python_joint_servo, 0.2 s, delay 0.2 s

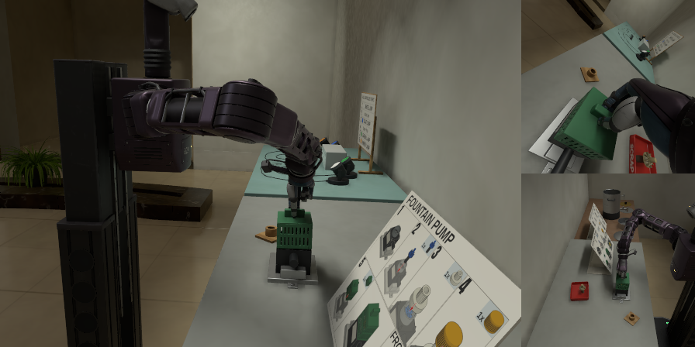R joints 100 49 -117 120 102 -35 -25, 395 -62 154, 0 0 -100, 8 100 0, 9, tips 12 26 105, 19 47 106, 5 48 105, -9 35 47, -18 35 43. Torso joints 685. Base. Camera 328 -1035 473, -2 97 -23, 100 2 3
arm.servo_j([1.750, 0.861, -2.038, 2.103, 1.779, -0.615, -0.444])
arm.gripper.move(0.009)
arm.move_thumb(0.012, 0.026, 0.105)
arm.move_index(0.019, 0.047, 0.106)
arm.move_middle(0.005, 0.048, 0.105)
arm.move_ring(-0.009, 0.035, 0.047)
arm.move_little(-0.018, 0.035, 0.043)
torso.move(0.685)
base.move(0.000, 0.000, 0.000)

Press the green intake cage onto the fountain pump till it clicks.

arm.servo_j([1.737, 0.856, -2.045, 2.100, 1.761, -0.603, -0.438])
arm.gripper.move(0.000)
arm.move_thumb(0.016, 0.047, 0.098)
arm.move_index(0.017, 0.035, 0.101)
arm.move_middle(0.005, 0.042, 0.102)
